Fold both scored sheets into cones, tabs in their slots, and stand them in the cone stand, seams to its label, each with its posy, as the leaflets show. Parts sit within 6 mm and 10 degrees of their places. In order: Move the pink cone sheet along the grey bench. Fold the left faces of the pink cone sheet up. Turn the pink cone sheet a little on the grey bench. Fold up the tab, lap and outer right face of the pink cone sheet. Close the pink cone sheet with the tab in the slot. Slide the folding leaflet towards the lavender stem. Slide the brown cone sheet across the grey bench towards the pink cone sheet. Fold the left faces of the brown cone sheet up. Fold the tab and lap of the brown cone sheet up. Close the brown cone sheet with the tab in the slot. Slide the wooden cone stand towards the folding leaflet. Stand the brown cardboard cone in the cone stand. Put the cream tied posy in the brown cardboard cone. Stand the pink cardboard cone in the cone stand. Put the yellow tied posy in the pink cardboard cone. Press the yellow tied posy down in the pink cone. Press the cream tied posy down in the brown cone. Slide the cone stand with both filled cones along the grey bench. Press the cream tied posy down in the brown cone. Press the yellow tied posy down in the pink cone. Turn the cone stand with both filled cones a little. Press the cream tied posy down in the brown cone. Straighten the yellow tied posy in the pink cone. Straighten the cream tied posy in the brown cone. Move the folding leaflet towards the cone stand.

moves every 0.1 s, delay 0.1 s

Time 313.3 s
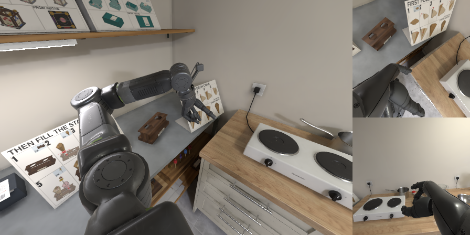C535 R639546226494564577584462539072t521507627i524606624m506582625r490538563l479538557e591577129 L531580364571566475535436431096t515512623i523396625m507394626r490459566l479461560e431554347 E560535

Rt494481496m501520500r500502503l500500502
Rm500512499
hold
Rl500501501
Rm500501500 B500501503
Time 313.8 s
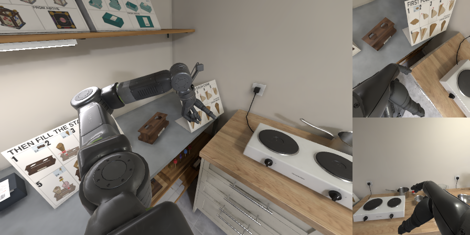C535 R639546226494564577584462539096t515488623i524606624m506606625r490540566l478538559e591577129 L531580364571566475535436431096t515512623i523396625m507394626r490459566l479461560e431554347 E560535

B500501509
B500501516
B501502523
B501503529
B501504534
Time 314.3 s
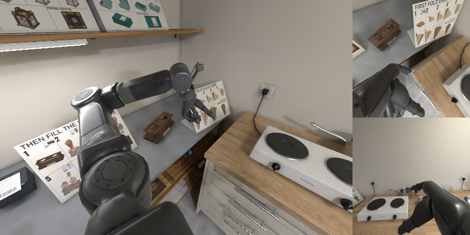C535 R639546226494564577584462539096t515488623i524606624m506606625r490540566l478539560e591577130 L531580364571566475535436431096t515512623i523396625m507394626r490459566l479461560e431554347 E560535

B501504540
B501504546
B501505552
B501506558
B501506562
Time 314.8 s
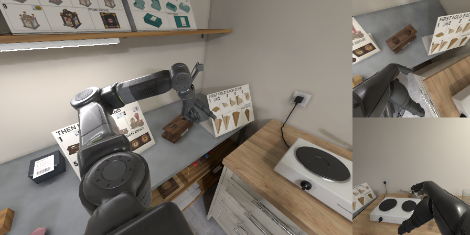C535 R639546226494564577584462539096t515488623i524606624m506606625r490540566l478539560e591577130 L531580364571566475535436431096t515512623i523396625m507394626r490459566l479461560e431554347 E560535

B502507565
B502507570
B501507573
B501508577
B502508580
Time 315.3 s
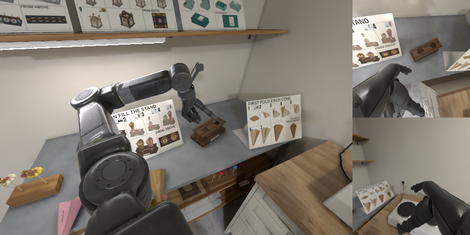C535 R639546226494564577584462539096t515488623i524606624m506606625r490540566l478539560e591577130 L531580364571566475535436431096t515512623i523396625m507394626r490459566l479461560e431554347 E560535

B502508581
B502508582
B502508583
B501508584
L500499499 B501509585
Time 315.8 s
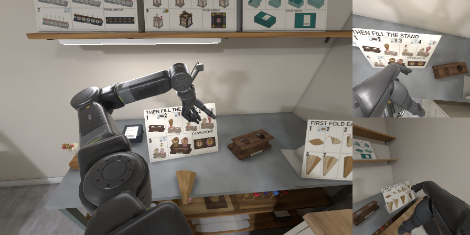C535 R639546226494564577584462539096t515488623i524606624m506606625r490540566l478539560e591577129 L531580364571566475535436431096t515512623i523396625m507394626r490459566l479461560e431554347 E560535

B502509583
B502508583
B502508582
B502508578
B501508576
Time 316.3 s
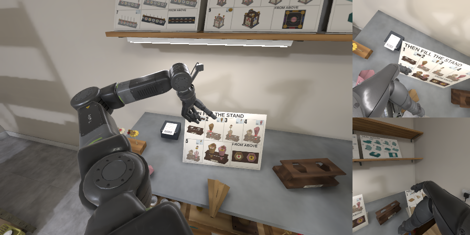C535 R639546226494564577584462539096t515488623i524606624m506606625r490540566l478539560e591577129 L531580364571566475535436431096t515512623i523396625m507394626r490459566l479461560e431554347 E560535

B501507573
B501507571
B502507566
B502506562
B501505557
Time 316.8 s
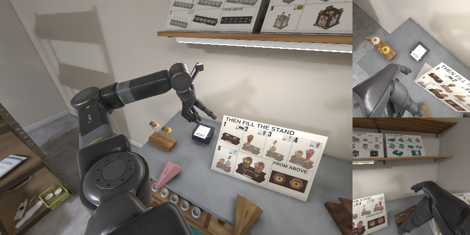C535 R639546226494564577584462539096t515488623i524606624m506606625r490540566l478539560e591577129 L531580364571566475535436431096t515512623i523396625m507394626r490459566l479461560e432554347 E560535

B501505551
B501505546
B501504541
B501503535
B501503529
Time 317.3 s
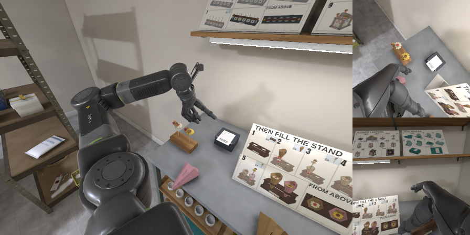C535 R639546226494564577584462539096t515488623i524606624m506606625r490540566l478539560e591577129 L531580364571566475535436431096t515512623i523396625m507394626r490459566l479461560e432554347 E560535

B500503523
B500502516
B500501509
hold
hold
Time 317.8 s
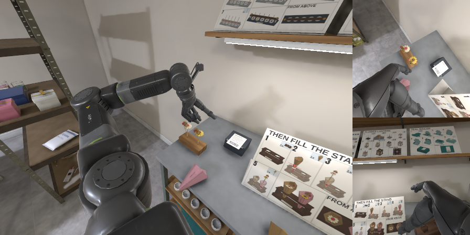C535 R639546226494564577584462539096t515488623i524606624m506606625r490540566l478539560e591577129 L531580364571566475535436431096t515512623i523396625m507394626r490459566l479461560e432554347 E560535

hold
E493501
E474505
E446510
E414516
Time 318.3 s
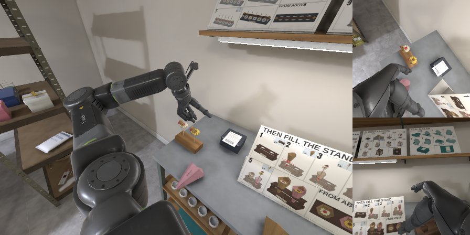C536 R639546240487564576580462546096t515488623i524606624m506606625r490540566l478539560e600577139 L518580366573566482542436435096t515512623i523396625m507394626r490459566l479461560e420553340 E555536

E385521
E362525
E348528
E344529
E349528
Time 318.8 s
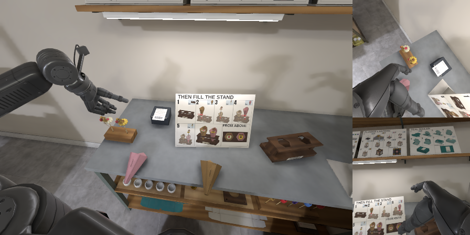C544 R596543331440564548529462588096t515488623i524606624m506606625r490540566l478539560e633574229 L422577345566566535574436479096t515512623i523396625m507394626r490459566l479461560e365551261 E513544

E364525
E387520
E418515
E452509
hold
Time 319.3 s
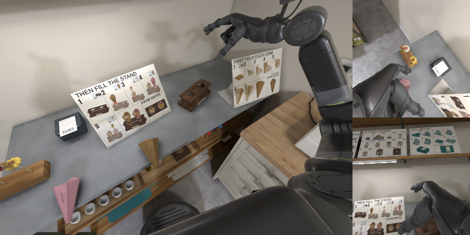C550 R524541368423564507476462589096t515488623i524606624m506606625r490540566l478539560e611572304 L371575285536566566574436523096t515512623i523396625m507394626r490459566l479461560e370548184 E480550

hold
hold
hold
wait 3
R491509495500495497500t500507501i500496501m500496500
R482518490499490494500i500495501m500495500
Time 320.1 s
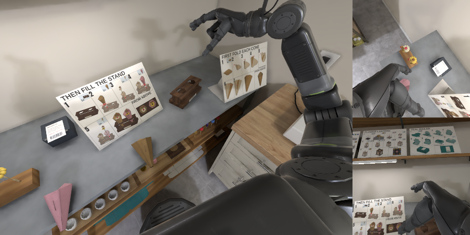C550 R520541369423564505473462588096t515488623i524605624m506606625r490540566l478539560e609572308 L369575281534566567573436526096t515512623i523396625m507394626r490459566l479461560e371548180 E478550

R474526486499486491500i500494501m500495500
R471528485499485490500t500502501i500499500m500499500
R469530483499484489500t500507501i500497500m500497500l501500499
R469530482499483489500t500501500i500499500l501500500
R470530482499483490500
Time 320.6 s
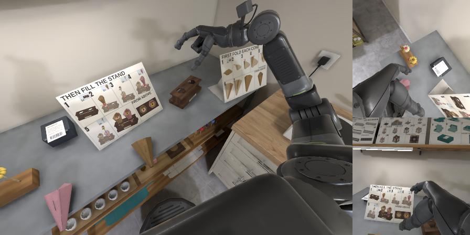C550 R507555361436576485446470579086t515498625i524598626m506600625r490540566l479539559e600576315 L369575281534566567573436526096t515512623i523396625m507394626r490459566l479461560e371548180 E478550

R469531482499483490500
R469531483499483489500t500498500
R469530483499484489500
R469530482499484490500
R469531482499484490500
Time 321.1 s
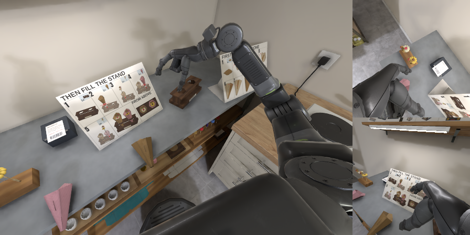C550 R492571351459585468421484559089t515495624i524598626m506599625r490540566l479539559e585580323 L369575281534566567573436526096t515512623i523396625m507394626r490459566l479461560e371548180 E478550

R469531481499484489500
R470530481499484489500
R469531481499483490500
R469531482499483490500
R469531481499484490500
